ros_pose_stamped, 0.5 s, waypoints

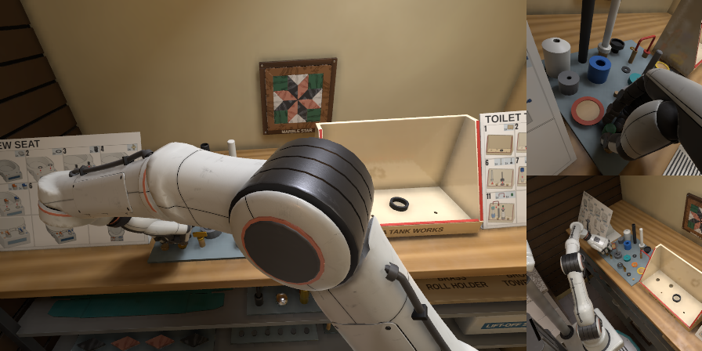R 487 474 38, 25 16 -96, 50 -87 -1, 13, tips 22 47 177, 34 82 178, 9 81 178, -14 57 89, -30 56 80. Base. Camera -14 215 531, 84 1 -54, -2 -100 -5
pose: {position: {x: 0.4873, y: 0.4736, z: 0.0376}, orientation: {x: -0.956, y: -0.253, z: -0.142, w: 0.045}}
gripper: {position: 0.0129}
thumb: {thumb_x: 0.0221, thumb_y: 0.0472, thumb_z: 0.1774}
index: {index_x: 0.0344, index_y: 0.0817, index_z: 0.1782}
middle: {middle_x: 0.0089, middle_y: 0.0810, middle_z: 0.1781}
ring: {ring_x: -0.0140, ring_y: 0.0570, ring_z: 0.0888}
little: {little_x: -0.0299, little_y: 0.0564, little_z: 0.0799}
base: {forward: 0.0000, left: 0.0000, turn_left: 0.000}

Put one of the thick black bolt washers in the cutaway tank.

pose: {position: {x: 0.4868, y: 0.4704, z: 0.0470}, orientation: {x: -0.957, y: -0.251, z: -0.143, w: 0.039}}
gripper: {position: 0.0001}
thumb: {thumb_x: 0.0228, thumb_y: 0.0611, thumb_z: 0.1737}
index: {index_x: 0.0333, index_y: 0.0764, index_z: 0.1766}
middle: {middle_x: 0.0087, middle_y: 0.0768, middle_z: 0.1765}
ring: {ring_x: -0.0139, ring_y: 0.0584, ring_z: 0.0814}
little: {little_x: -0.0301, little_y: 0.0582, little_z: 0.0741}
base: {forward: -0.0001, left: 0.0000, turn_left: 0.001}
